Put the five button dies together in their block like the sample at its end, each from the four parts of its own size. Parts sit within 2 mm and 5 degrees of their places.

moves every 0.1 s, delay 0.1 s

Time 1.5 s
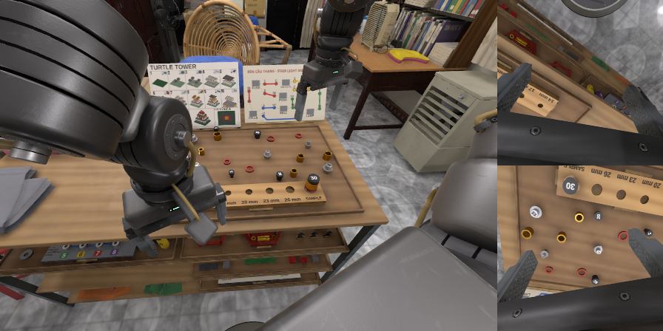C545 R543571371500600500411500454110e588493328 L471583291500600500411500454110e417487270

hold
B501500496
B504500485
B508500469
R502501501 L501500501 B511500453
R503501501 B514499442
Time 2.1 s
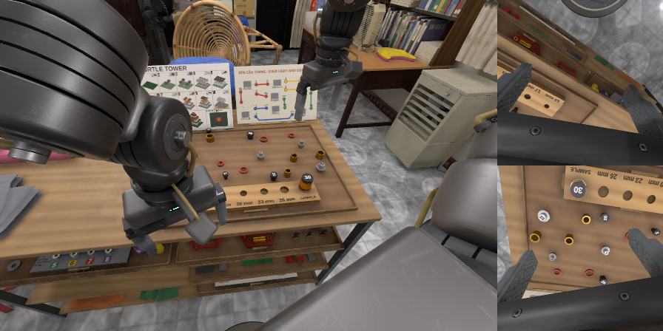C545 R543571371501600500411501454110e589493328 L471583291500600500411500454110e417487270

L502500501 B516499433
B518499427
B518499425
R500500500 L500500500 B518499427
B516499432
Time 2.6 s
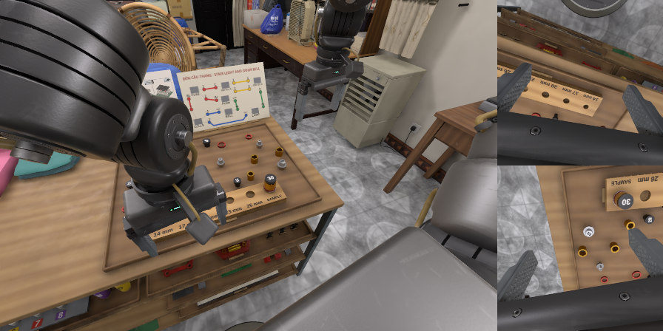C545 R544571370500600500411500454110e589493327 L471583291500600500411500454110e417487270

B514499442
B511499453
B508499467
R498499499 B504500483
B507500493
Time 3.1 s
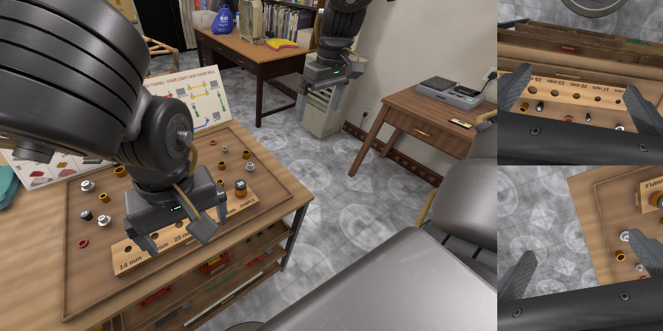C545 R544572370500600500411500454110e588493327 L471583291500600500411500454110e417487269

R497499499 L498500498 B517500493
L498500500 B528499489
B530499488
B520500493
hold
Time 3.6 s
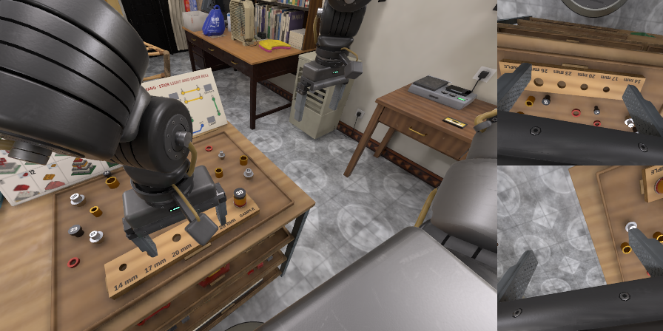C545 R543572370500600500411500454110e589492326 L471583290500600500411500454110e418487267

hold
L502497491
hold
hold
hold
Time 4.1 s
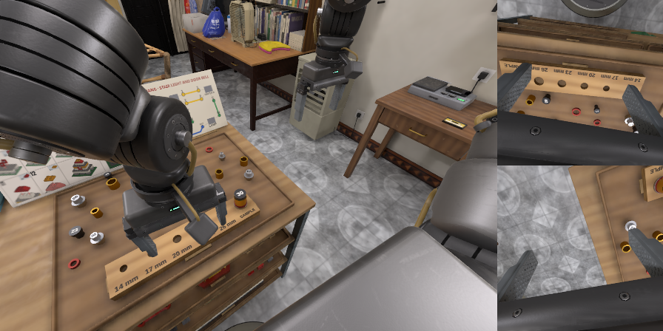C545 R543571371500600501411501454110e588493329 L471583291500600500411500454110e417487271

hold
hold
hold
hold
hold
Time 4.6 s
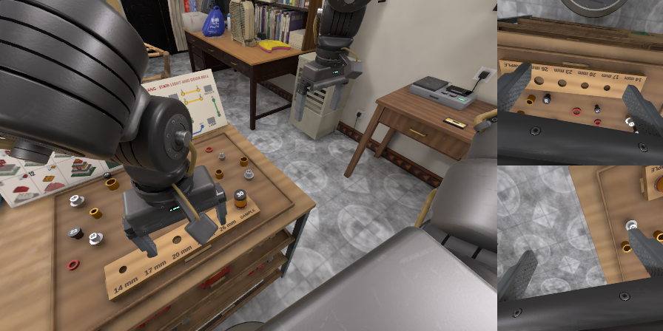C545 R543571371500600500411500454110e588493328 L471583291500600500411500454110e417487271

hold
R501499500
R502498499501500501500
R503497500501500503500
R505497501501499505500
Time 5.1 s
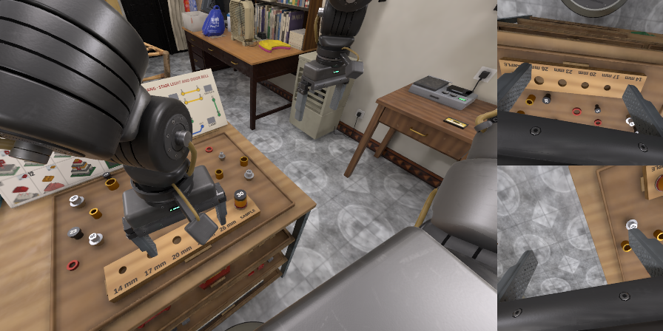C545 R544571371500600500411500454110e589493327 L471583291500600500411500454110e417487270

R507496503502499506500
R509495503503499508500
R510493502503498509500
R510493501503497511500e531511487
R510493502504497512500e533514485
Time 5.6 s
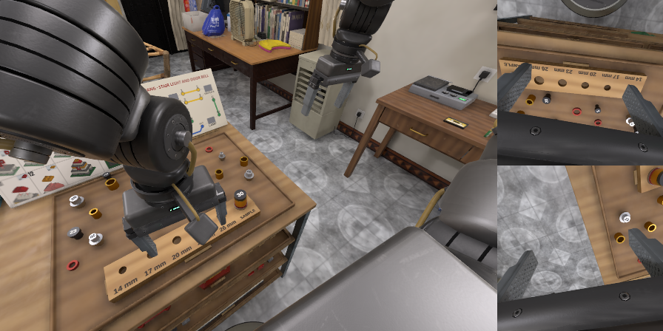C545 R547569372487599504413491452110e599496324 L471583291500600500411500454110e417487270

R510494503505497514500e536519484
R509494503506496515500e539526484
R507494502507495517500e539531484
R505494502508494518500e539537485
R501494502509493520500e538544486
